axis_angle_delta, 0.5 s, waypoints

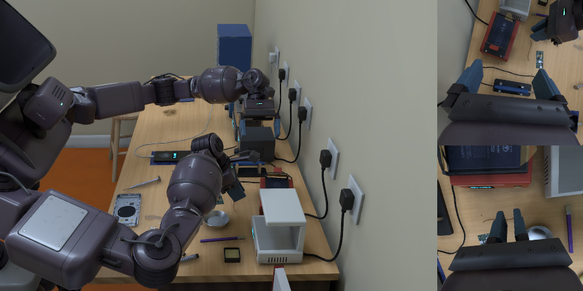R 822 4 61, 50 4 -86, 4 -100 -2, 16. L 900 166 169, 3 -71 -71, -100 -4 0, 94. Camera 724 -986 744, 4 88 -47, 100 -4 1

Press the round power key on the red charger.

right position: -0.6 2.5 4.9; rotation: 0.02 -0.98 -0.20 16.4; gripper: 9.2
left position: 0.0 0.0 -0.1
